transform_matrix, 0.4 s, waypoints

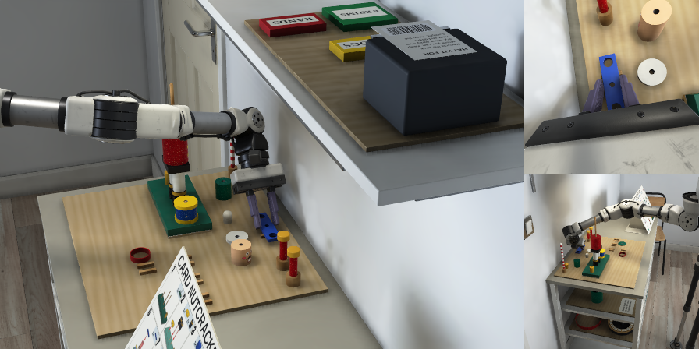R 883 -140 34, -1 -63 -78, -100 1 0, 30. Base. Camera 351 -1685 1044, 28 83 -48, 95 -32 -1
matrix: -0.009 -1.000 -0.008 0.883 -0.778 0.012 -0.628 -0.140 0.628 0.001 -0.778 0.034; gripper: 0.030
base: 0.000 0.000 0.000

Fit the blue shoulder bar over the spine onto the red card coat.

matrix: 0.158 -0.979 0.127 0.863 -0.763 -0.202 -0.615 -0.121 0.627 0.000 -0.779 0.155; gripper: 0.027
